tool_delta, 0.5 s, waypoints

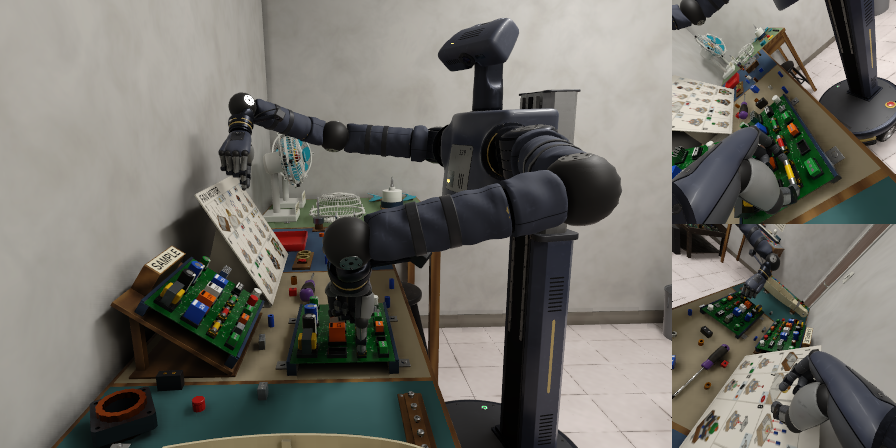R -235 138 1143, 0 100 0, -2 0 -100, 8, tips 15 31 124, 15 63 126, 7 44 74, -10 40 66, -21 39 59. L 30 353 705, 0 100 0, -2 0 -100, 22, tips 15 -22 124, 15 -72 126, 6 -45 65, -10 -42 58, -21 -41 52. Base. Camera 401, -1 21 98, 100 3 0

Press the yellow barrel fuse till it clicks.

R500500500t500500500i500500500m500500501r500500501l500500500 L500500500500500500505t500503500i500497500m500501507r500502503l500501504
